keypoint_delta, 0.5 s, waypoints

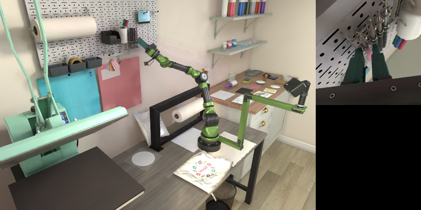R -127 205 1493, -74 -67 5, -7 0 -100, 17. Camera 1721, -1 41 91, 100 2 0

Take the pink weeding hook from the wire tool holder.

R500500500499500483501500517
